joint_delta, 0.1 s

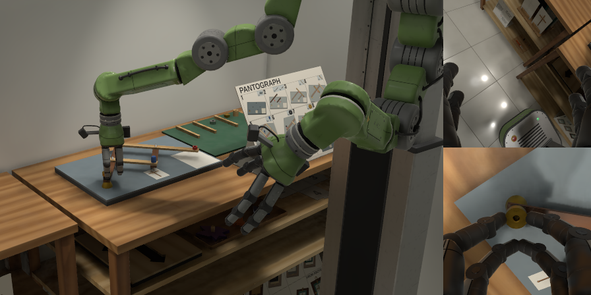R joints 41 11 49 14 26 -88 97, 443 -510 68, 0 0 -100, -37 -93 0, 19, tips 19 -18 146, 18 17 146, -18 7 146, -18 -3 146. L joints 22 -19 56 81 86 -125 100, 523 192 311, 41 -55 -73, -52 -80 31, 126, tips 18 74 147, 18 -74 147, -18 -74 147, -18 74 147. Torso joints 823. Base. Camera 1132 989 809, -54 -75 -38, -82 57 2

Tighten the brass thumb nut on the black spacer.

R497492512495497507566485t500517493i500477490m500477487r500524486 B500500500
